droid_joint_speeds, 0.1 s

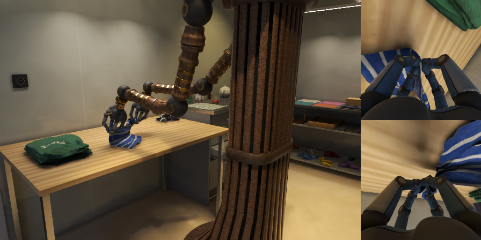R joints -26 33 13 61 -5 -68 -51, 851 15 894, 39 14 -91, 36 88 29, 0, tips 0 -8 175, 11 -1 176, 0 11 176, -11 0 176. L joints -18 15 23 88 -13 -78 -120, 759 277 890, 39 14 -91, 36 88 29, 1, tips 0 12 175, 11 2 173, 2 -9 172, -10 2 173. Torso joints 549. Base. Camera -640 1098 1319, 68 -70 -22, -72 -69 0

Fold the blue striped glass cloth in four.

[-0.01, -0.20, 0.01, 0.32, 0.04, -0.12, -0.02, 1.00, 0.000, 0.000, 0.000, 0.000, 0.000, 0.000, 0.000, 0.000, 0.000, 0.000, 0.000, 0.000, -0.09, -0.15, -0.05, 0.20, 0.01, -0.08, 0.13, 1.00, 0.000, 0.000, 0.000, 0.000, 0.000, 0.000, 0.000, 0.000, 0.000, 0.000, 0.000, 0.000, 0.000, 0.057, 0.040, -0.01]
